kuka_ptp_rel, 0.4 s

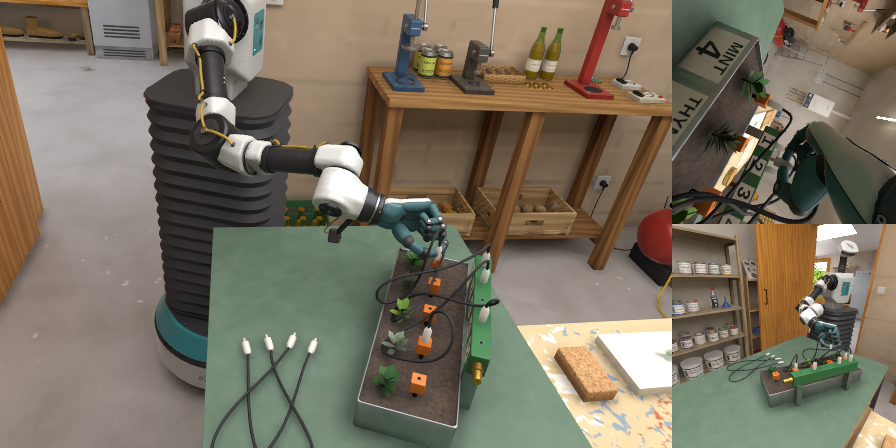R joints 28 52 71 83 -35 -115, 620 -614 156, 78 -53 -33, 56 83 -1, 1, tips 18 35 106, 19 56 108, 7 45 62, -10 43 55, -22 42 50. Torso joints 349. Base. Camera 521 -1420 701, -10 83 -54, 98 18 9

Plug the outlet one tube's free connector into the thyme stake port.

PTP_REL {A1 -2.31, A2 -0.23, A3 -0.82, A4 3.45, A5 1.99, A6 -3.69}
GRIP(0.0)
